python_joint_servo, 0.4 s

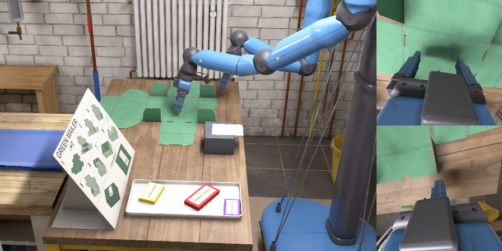R joints 0 -4 122 -1 -103 4, 451 -218 70, 27 -2 -96, -7 -100 0, 0. L joints -32 45 43 -7 -76 28, 646 -102 40, 24 -1 -97, -7 -100 0, 90. Torso joints 744. Base. Camera 640 1734 1008, -2 -86 -51, -100 2 0
right.servo_j([-0.005, -0.062, 2.135, -0.018, -1.797, 0.074])
right.gripper.move(0.000)
left.servo_j([-0.550, 0.792, 0.758, -0.119, -1.334, 0.491])
left.gripper.move(0.090)
torso.move(0.744)
base.move(0.000, 0.000, 0.000)

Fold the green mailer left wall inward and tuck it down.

right.servo_j([-0.005, -0.059, 2.129, -0.017, -1.793, 0.074])
left.servo_j([-0.547, 0.807, 0.658, -0.120, -1.243, 0.494])
